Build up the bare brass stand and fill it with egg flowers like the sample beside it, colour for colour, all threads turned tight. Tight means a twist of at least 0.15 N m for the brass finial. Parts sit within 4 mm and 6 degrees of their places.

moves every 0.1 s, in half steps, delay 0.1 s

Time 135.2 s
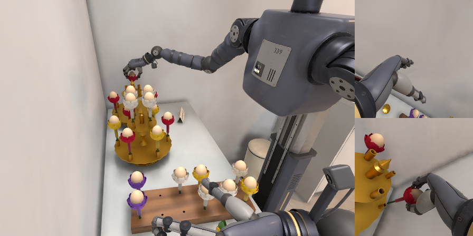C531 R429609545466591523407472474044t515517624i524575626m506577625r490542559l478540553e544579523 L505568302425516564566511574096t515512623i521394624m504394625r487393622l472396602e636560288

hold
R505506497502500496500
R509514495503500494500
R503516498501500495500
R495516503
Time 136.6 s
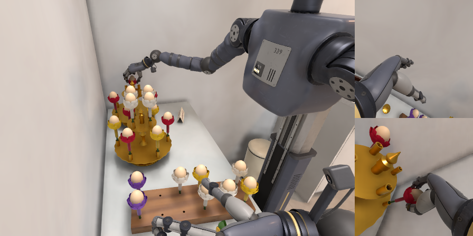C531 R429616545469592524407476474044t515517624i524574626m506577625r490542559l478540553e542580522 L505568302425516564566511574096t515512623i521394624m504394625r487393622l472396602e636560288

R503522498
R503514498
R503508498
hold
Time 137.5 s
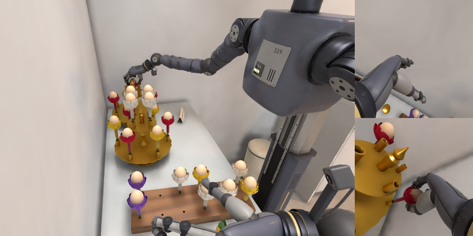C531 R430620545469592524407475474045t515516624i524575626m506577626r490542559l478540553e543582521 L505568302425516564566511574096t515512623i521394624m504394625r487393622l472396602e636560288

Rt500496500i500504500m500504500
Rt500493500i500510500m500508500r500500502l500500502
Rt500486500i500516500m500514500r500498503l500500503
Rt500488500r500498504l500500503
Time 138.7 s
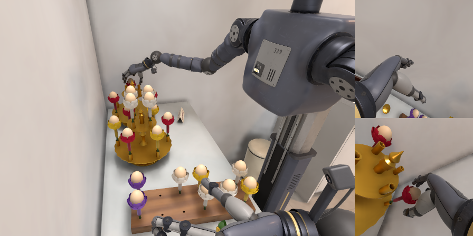C531 R430616544469592524407476474079t515500624i524593626m506594625r490540566l478540558e543581522 L505568302425516564566511574096t515512623i521394624m504394625r487393622l472396602e636560288

R520434479502480499500
R537436457501472497500
R552446439502466496500
R561454427503464498500
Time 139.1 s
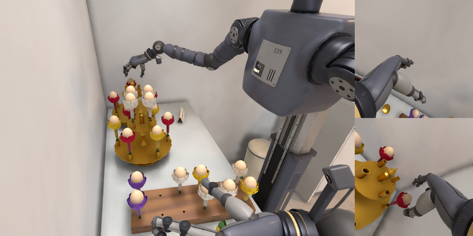C531 R435602538467592520412477458079t515500624i524593626m506594625r490540566l479539559e547576527 L505568302425516564566511574096t515512623i521394624m504394625r487393622l472396602e636560288

R566464419503464498500e546508503
R568472418502466496500
R569480417502464496500
R568488415503462498500
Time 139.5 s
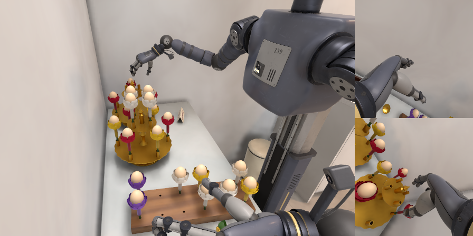C531 R449594520464592514425480436079t515500624i524593626m506594625r490540566l479539559e557577528 L505568302425516564566511574096t515512623i521394624m504394625r487393622l472396602e636560288

R568494415503462498500
R567498416503464498500
R564502416502462499500
R561504415502462499500
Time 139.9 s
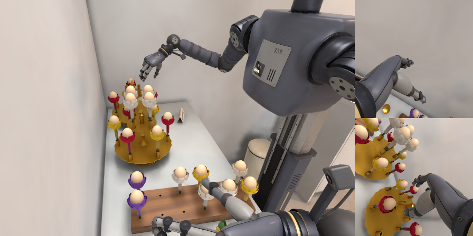C531 R464593502462592507446483418079t515500624i524593626m506594625r490540566l479539559e565579527 L505568302425516564566511574096t515512623i521394624m504394625r487393622l472396602e636560288

R560508416503462498500
R558512417504462500500
R557514415504462500500
R554514415503462501500
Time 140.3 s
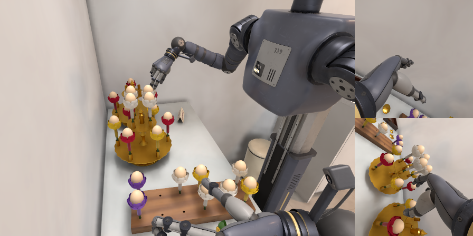C531 R477595483461592499471486405079t515500624i524593626m506594625r490540566l479539559e570580526 L505568302425516564566511574096t515512623i521394624m504394625r487393622l472396602e636560288

R551514414502462499500
R549516413503462501500
R546516412504462502500
R547516410503462501500
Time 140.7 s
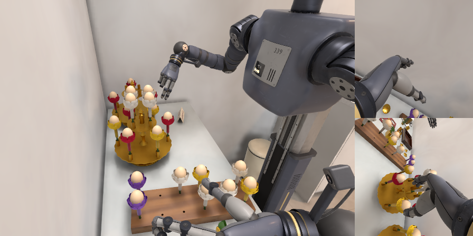C531 R488598464462592490499489401079t515500624i524593626m506594625r490540566l479539559e570580526 L505568302425516564566511574096t515512623i521394624m504394625r487393622l472396602e636560288

R545514406503462501500
R543516405501464502500
R542518403502464503500
R541518401502464503500e435528469
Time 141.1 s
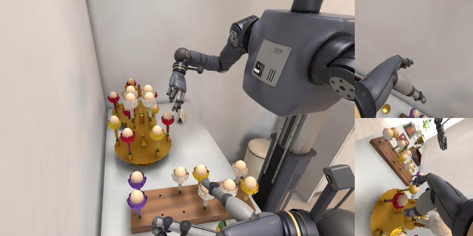C531 R497602443464592483526492404079t515500624i524593626m506594625r490540566l479539559e561579527 L505568302425516564566511574096t515512623i521394624m504394625r487393622l472396602e636560288

R540518402501464502500e435542450
R540520399501466502500e441550435
R540522399502468503500e446552425
R541522401500468504500e454552418
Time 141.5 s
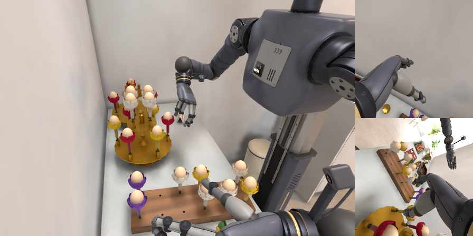C531 R506606422468592476551495414079t515500624i524593626m506594625r490540566l479539559e547587517 L505568302425516564566511574096t515512623i521394624m504394625r487393622l472396602e636560288

R542522403499468503500e461548414
R542524403501470502500e465542409
R541528404501470502500e469536409
R540532407499470503500e477528414
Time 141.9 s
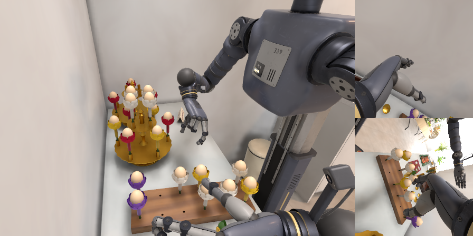C531 R515611400472591470569497428079t515500624i524593626m506594625r490540566l479539559e538597498 L505568302425516564566510574096t515512623i521394624m504394625r487393622l472396602e636560288

R536532416499470503500e483522420
R531532431499472503500
R523532452499476503500
R511528475499482503500
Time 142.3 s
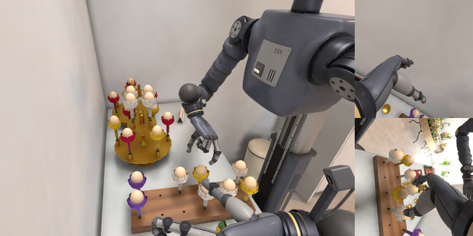C531 R523619383477591465583499445079t515500624i524593626m506594625r490540566l479539559e533602481 L505568302425516564566510574096t515512623i521394624m504394625r487393622l472396602e636560288

R504518491498488501500
hold
hold
hold
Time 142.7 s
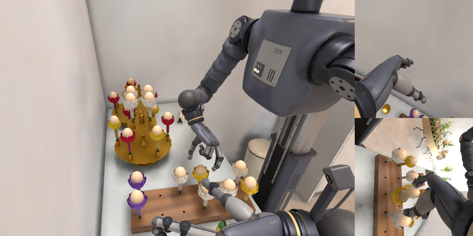C531 R524622380479590462587500451079t515500624i524593626m506594625r490540566l479539559e532603478 L505568302425516564566511574096t515512623i521394624m504394625r487393622l472396602e636560288

hold
R500522500502500499500t500506500i500496500m500495500
R500542500
R500550500m500495500
R500548500t500505500i500496500m500495500
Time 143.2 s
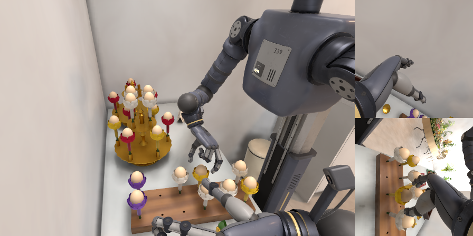C531 R524626380479591463587500451071t515504624i524590626m506590625r490540566l479539559e533603479 L505568302425516564566510574096t515512623i521394624m504394625r487393622l472396602e636560288

R501538502t500505500m500495500
R500526500t500505500i500496500m500495500
R498516501t500505500i500496500m500495500
R500508500t500505500i500496500m500495500
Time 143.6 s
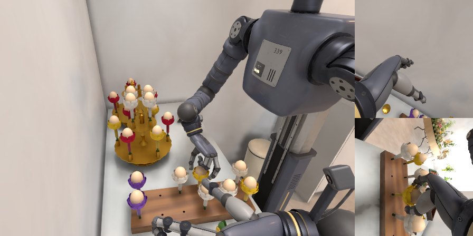C531 R524635380479591463587500451061t515509624i524586626m506584626r490540566l479539559e536604480 L505568302425516564566511574096t515512623i521394624m504394625r487393622l472396602e636560288

Ri500496500m500495500
Rt500504500i500496500m500495500
Rt500499500i500495500m500500499
Ri500495500
Ri500495500m500501500
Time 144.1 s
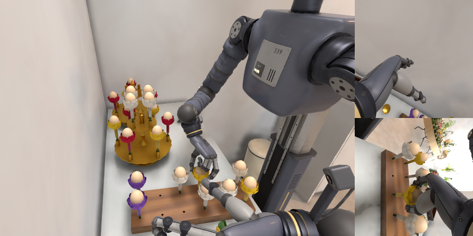C531 R524636380479591463587500451053t515513624i524580626m506580626r490540566l479539559e536604480 L505568302425516564566511574096t515512623i521394624m504394625r487393622l472396602e636560288

Ri500494500
Rt500503500i500499499m500499500r500500499
Rt500508499i499498499m500497499r500500497l500500498
hold
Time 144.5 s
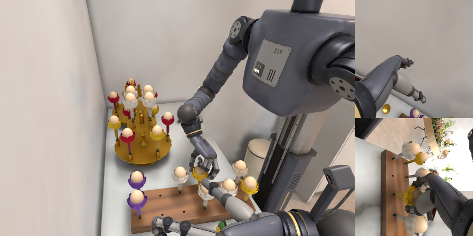C531 R524636380479591463587500451053t515511624i524576626m506581626r490540566l479539559e536604480 L505568302425516564566511574096t515512623i521394624m504394625r487393622l472396602e636560288

Rt500507500i499497500r500500497l500500497
R500496500t500505500i500496500m500497500r500500497
R500478500i500495500r500500497l501501498
R499458503r500500497l500501498e493498492
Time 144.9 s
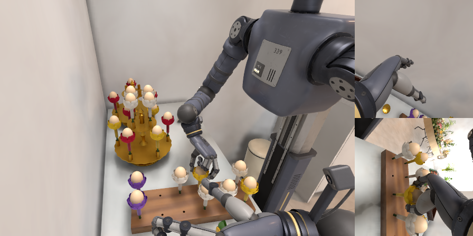C531 R524636380479591463587500451050t515514624i524577625m506580625r490540563l479539556e536604480 L505568302425516564566511574096t515512623i521394624m504394625r487393622l472396602e636560288

R499448505500504500500
R497450511500506500500
R493456532500510500500i499497500r500501499l500500499
R487464557500514500500
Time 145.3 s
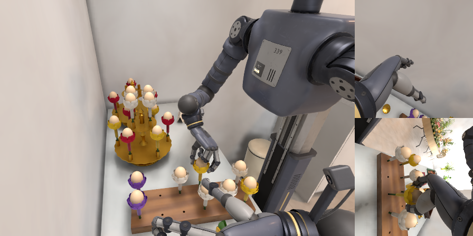C531 R524627381479591463586500449049t515514624i524576626m506579625r490540560l478540554e534603480 L505568302425516564566510574096t515512623i521394624m504394625r487393622l472396602e636560288

R482472580500518500500t500506500i500496500m500497500
R480474596500518500500e523472591
R478476604502518499500e529462599
R476478605502518499500e531452603
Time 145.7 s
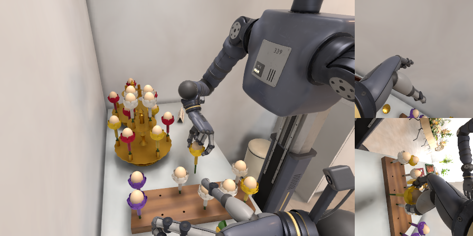C531 R520619397474591466579500439048t515514624i524576626m506578625r490541559l478540554e537599495 L505568302425516564566511574096t515512623i521394624m504394625r487393622l472396602e636560288

R476480605500518500500
R478480604500518500500
R478480604501520502500
R478480604501520502500e547406591
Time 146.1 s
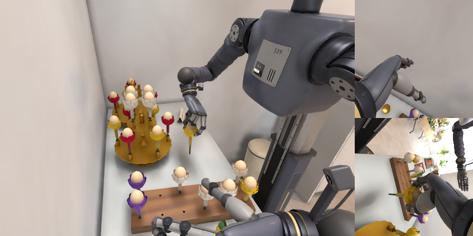C531 R515614420470591470570499428047t515515625i524575626m506578625r490541559l478540554e545586518 L505568302425516564566511574096t515512623i521394624m504394625r487393622l472396602e636560288

R477480599500520500500e550404577
R477478595500520500500e556410560
R476480593502520499500t500507499i499495499m500497499e569436543
R475480596503522501500e583474518
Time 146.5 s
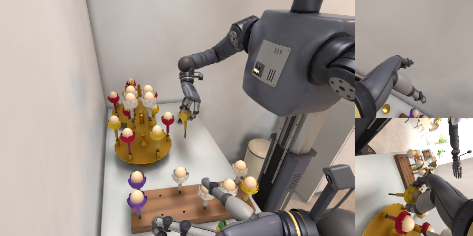C531 R510609442466591475558499419046t515515625i524575626m506577625r490541559l478540554e556565535 L505568302425516565566511574096t515512623i521394624m504394625r487393622l472396602e636560288

R473482600503524501500e589502501
R470484606502526499500e581510492
R467486605500526500500e565510487
R463490603500526500500e547510489
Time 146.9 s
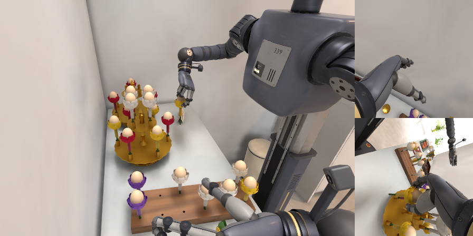C531 R504605464462591481544500410045t515516624i524574626m506577625r490541559l478540554e573563536 L505568302425516564566511574096t515512623i521394624m504394625r487393622l472396602e636560288

R461494602502526499500e530508492
R456496603502528499500e516506495
R452498600503528501500e503502498
R450500597502526499500
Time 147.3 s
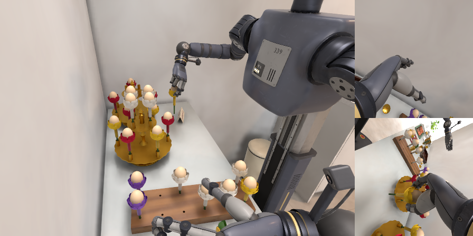C531 R496603486459591488526499403044t515516624i524574626m507576625r490541559l478540554e580564535 L505568302425516564566511574096t515512623i521394624m504394625r487393622l472396602e636560288

R447502594502524499500
R441502593502524499500
R436502589501524502500e462490511
R433502584501524502500e456484512
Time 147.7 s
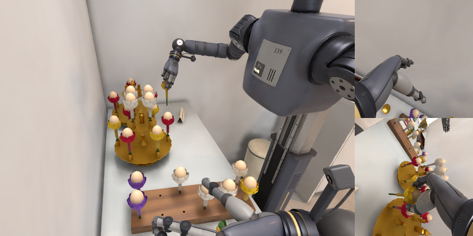C531 R486603505459591496510500401044t515516624i524574626m507576625r490541559l478540554e576564535 L505568302425516564566511574096t515512623i521394624m504394625r487393622l472396602e636560288

R431504580502524499500e449482512
R427504578502522499500e442482509
R431508571501522502500e444480508
R436512561501522502500
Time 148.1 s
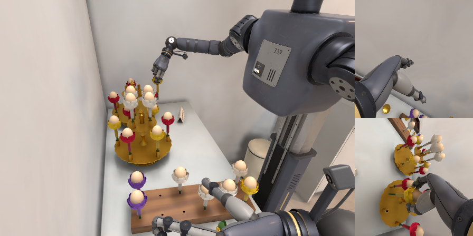C531 R469604525459591504491500400044t515516624i524574626m507576625r490541559l478540554e565560538 L505568302425516564566511574096t515512623i521394624m504394625r487393622l472396602e636560288

R454520544501518502500
R470524527501516502500
R487520513
R495508503502504499500
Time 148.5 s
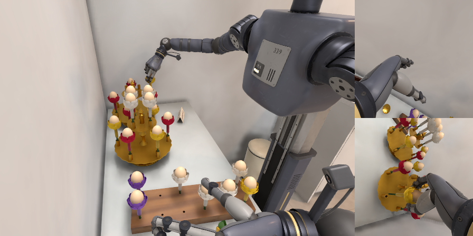C531 R459608536459591509477499403044t515517624i524574626m507576625r490541559l478540554e556558538 L505568302425516564566511574096t515512623i521394624m504394625r487393622l472396602e636560288

hold
hold
hold
hold
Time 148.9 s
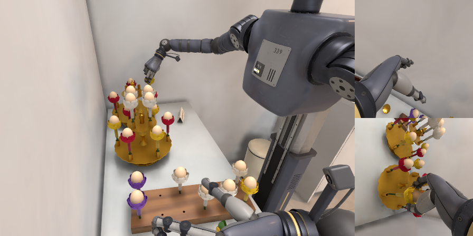C531 R458609536460591511475500403043t515517624i524574626m507576625r490541559l478540554e556558538 L505568302425516564566511574096t515512623i521394624m504394625r487393622l472396602e636560288

R507506500504500502500
R510512501
R504516500503500501500t501506500m499497500
R495516499
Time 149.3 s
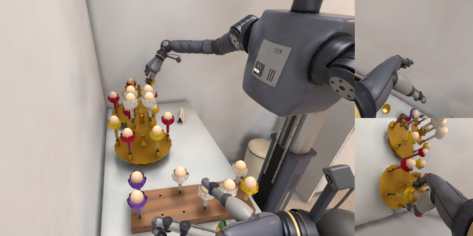C531 R459611537459590512475502403043t515517624i524574626m506576625r490541559l478540554e557559538 L505568302425516564566511574096t515512623i521394624m504394625r487393622l472396602e636560288

R492520498
R495524499
R497518499t501506499i500496499m500497499
hold
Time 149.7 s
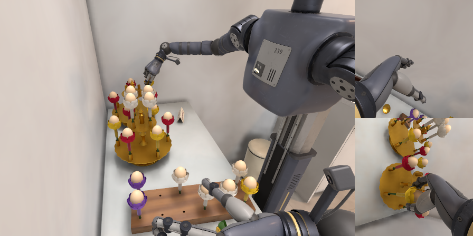C531 R458615536459590513475502403042t516517625i523573625m506575625r490541559l478540553e556559538 L505568302425516564566510574096t515512623i521394624m504394625r487393622l472396602e636560288

hold
hold
hold
hold
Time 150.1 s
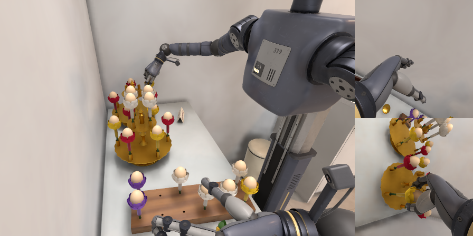C531 R458616536459590513475502403041t516517624i524572625m506575625r490541559l478540553e556560537 L505568302425516564566511574096t515512623i521394624m504394625r487393622l472396602e636560288

hold
R499500498
Rt499506499
hold
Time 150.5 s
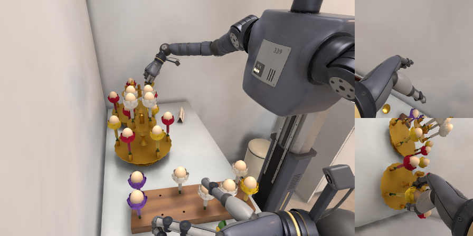C531 R457616536459590513475502403041t516518624i524572625m506574625r490541559l478540553e556560537 L505568302425516564566511574096t515512623i521394624m504394625r487393622l472396602e636560288

hold
R503510501
R503520501
R503522501e502502499
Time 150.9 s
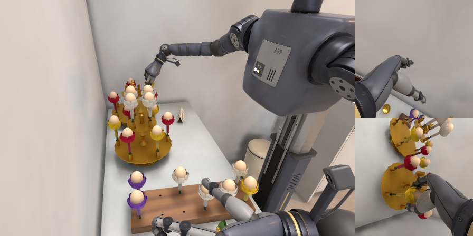C531 R458617536459590513475502403040t515518624i524572625m506574625r490541559l478540553e556560537 L505568302425516564566511574096t515512623i521394624m504394625r487393622l472396602e636560288

R503514501
hold
R502502499
hold
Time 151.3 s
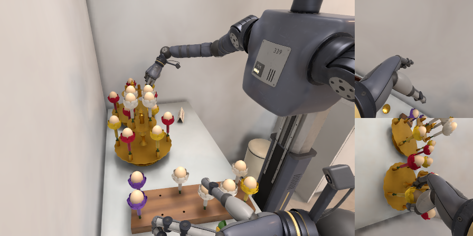C531 R458620536459590513475502403040t515518624i524572625m506574625r490541559l478540553e556561537 L505568302425516564566511574096t515512623i521394624m504394625r487393622l472396602e636560288

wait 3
R500502500
R500506500
R500506500
hold
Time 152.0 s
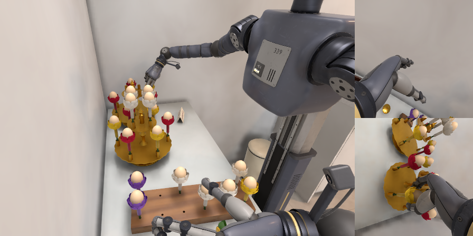C531 R458621536459590513475502403040t515518624i524572625m506574625r490541559l478540553e556561537 L505568302425516564566511574096t515512623i521394624m504394625r487393622l472396602e636560288

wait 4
R501500502
hold
hold
R500500500
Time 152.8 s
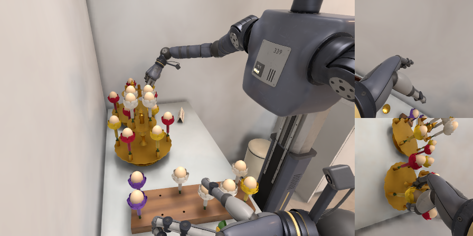C531 R458621537459590513475502403040t515518624i524572625m506574625r490541559l478540553e555562537 L505568302425516564566511574096t515512623i521394624m504394625r487393622l472396602e636560288

hold
Rt499504500i500498500m501499500
Rt500501500i500499500m500499500
Rt500499500i500501500m500501500
Rt500498500i500502500m499502500
Rt500497500i500504500m500504500
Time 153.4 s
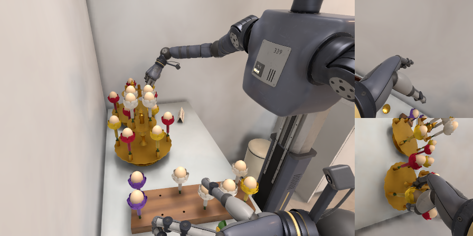C531 R458621537459590513475502403041t515517624i524572625m506575625r490541559l478540553e555562537 L505568302425516564566511574096t515512623i521394624m504394625r487393622l472396602e636560288

Rt500496500i500505500m500505500
Rt500489500i500513500m500512500r500500502l500499502
Rt500485500i500517500m500515500r500499505l500499504
Rt500488500
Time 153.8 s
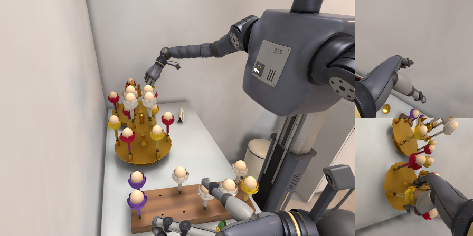C531 R458621537459590513475502403058t515510624i524582625m506584625r490541560l478540554e555562537 L505568302425516564566511574096t515512623i521394624m504394625r487393622l472396602e636560288

Rr500499506l501500504
Rl501500502
Rr499500504
R500500500r499500503l500500501
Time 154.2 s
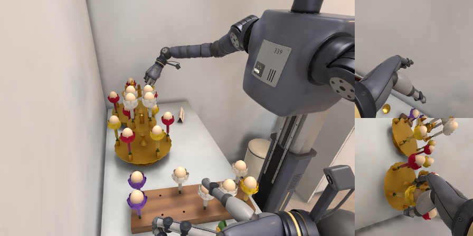C531 R458621536459590513475502403077t515501624i524593625m506593625r490540565l479539559e555562537 L505568302425516564566511574096t515512623i521394624m504394625r487393622l472396602e636560288

R500482500
R502460499
R504446495500496500500r500500499
R509442488499492498500
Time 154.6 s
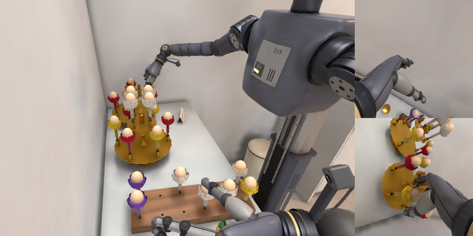C531 R458615536459590513475502403078t515500624i524593625m506593625r490540568l479539560e556560537 L505568302425516564566511574096t515512623i521394624m504394625r487393622l472396602e636560288

R521448469499488498500
R537456448498484497500r500500499e531494505
R552466430496482498500e540502502
R558472417496480498500
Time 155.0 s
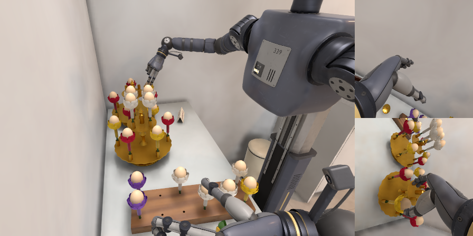C531 R463606530459591509483502401078t515500624i524593625m506593625r490540567l479539560e560558539 L505568302425516564566511574096t515512623i521394624m504394625r487393622l472396602e636560288

R559482412496480498500
R557488408497480495500
R557494408497480495500e530506496
R556498406496480498500e526502496
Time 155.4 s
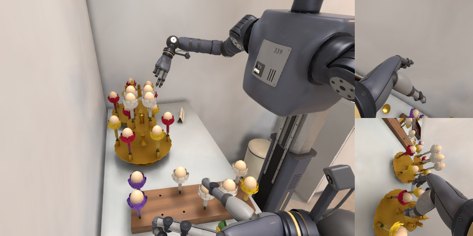C531 R477601508461592500500500400078t515500624i524593625m506593625r490540567l479539560e569561538 L505568302425516564566511574096t515512623i521394624m504394625r487393622l472396602e636560288

R555502405495480496500
R555504405497480495500
R551508405497478495500
R551512405497478495500e493494504
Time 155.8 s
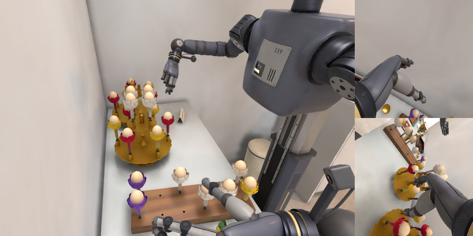C531 R488601490463593494513498401078t515500624i524593625m506593625r490540567l479539560e574561537 L505568302425516564566511574096t515512623i521394624m504394625r487393622l472396602e636560288

R548514404497478495500e483490507
R548516404498478497500e472488507
R545516404498478497500
R545518404497478495500
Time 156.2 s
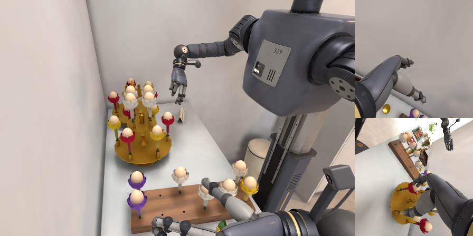C531 R500605466468594486531497405078t515500624i524593625m506593625r490540567l479539560e570560538 L505568302425516564566511574096t515512623i521394624m504394625r487393622l472396602e636560288

R539516409497480495500
R534514420498482497500
R532514425498482497500e428496492
R532514428498482497500e451550473
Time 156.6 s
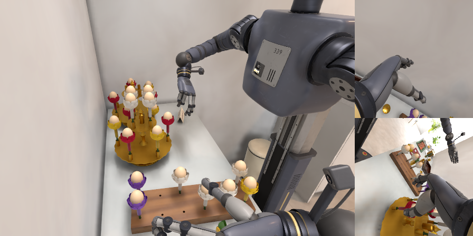C531 R508608447474595482544495410078t515500624i524593625m506593625r490540567l479539560e555555539 L505568302425516564566510574096t515512623i521394624m504394625r487393622l472396602e636560288

R532512428498484497500e469586456
R536514419498482497500e465594444
R541514408500480496500e456594429
R547514403500478496500e459596415
